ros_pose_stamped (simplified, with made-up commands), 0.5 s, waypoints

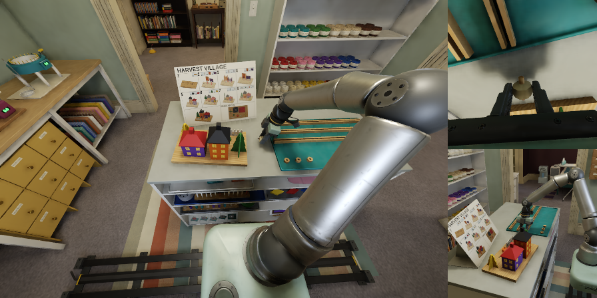R 506 -60 39, 3 26 -96, -99 14 0, 31. Base. Head -2 51. Camera 8 148 589, 62 -2 -78, -3 -100 0
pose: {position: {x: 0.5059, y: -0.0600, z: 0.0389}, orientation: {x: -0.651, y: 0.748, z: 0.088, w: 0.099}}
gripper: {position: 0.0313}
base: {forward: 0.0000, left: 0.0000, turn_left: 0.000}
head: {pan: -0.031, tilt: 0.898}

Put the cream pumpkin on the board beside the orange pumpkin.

pose: {position: {x: 0.5059, y: -0.0620, z: 0.0229}, orientation: {x: -0.641, y: 0.737, z: 0.142, w: 0.162}}
gripper: {position: 0.0004}
base: {forward: 0.0001, left: -0.0004, turn_left: 0.000}
